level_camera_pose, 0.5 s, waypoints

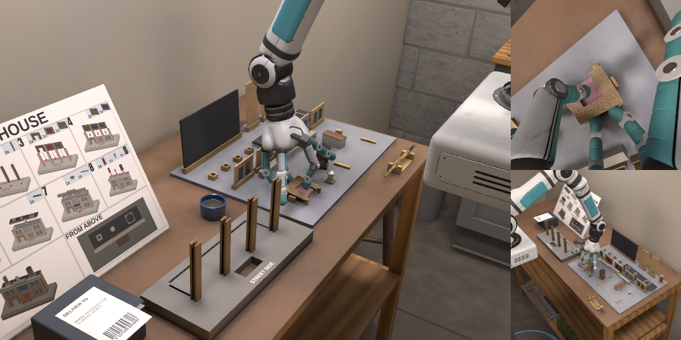R 112 657 1108, 25 96 -15, -81 30 50, 35, tips 0 -25 146, 113 -37 129, 15 21 147, -15 21 147, -113 -37 129. Base. Camera 690, 2 49 87, 100 -4 0
R528664527525596485419530550035t500500500i500500500m500500500r500500500l500500500 B500500500

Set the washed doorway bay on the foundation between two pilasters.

R531658525513599492416515552034
